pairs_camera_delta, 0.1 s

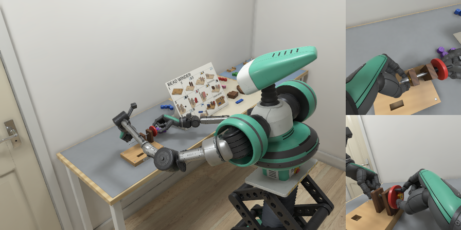R -94 76 1680, -77 61 -17, -63 -71 31, 10, tips 15 29 124, 15 64 125, 7 44 74, -9 40 66, -21 39 59. L -180 124 1613, 62 61 50, 63 0 -78, 3, tips 15 -33 124, 16 -58 126, 7 -45 63, -10 -43 55, -22 -42 51. Base. Camera 1773, -6 -87 -50

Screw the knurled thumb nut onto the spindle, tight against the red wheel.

R: position x=+1 y=+1 z=+0 rotation rx=-0.7 ry=+0.4 rz=-0.5 grip=-3 thumb thumb_x=+1 thumb_y=+5 thumb_z=-1 index index_x=+1 index_y=-3 index_z=-1 middle middle_x=+0 middle_y=+0 middle_z=+0 ring ring_x=+0 ring_y=+1 ring_z=+0 little little_x=+0 little_y=+0 little_z=+1 | L: position x=+0 y=+0 z=+0 grip=-3 thumb thumb_x=+2 thumb_y=-21 thumb_z=-8 index index_x=+4 index_y=+22 index_z=-9 middle middle_x=+0 middle_y=+0 middle_z=+0 ring ring_x=+0 ring_y=+0 ring_z=+0 little little_x=+0 little_y=+0 little_z=+0 | base forward=+0 left=+0 turn_left=+0.0
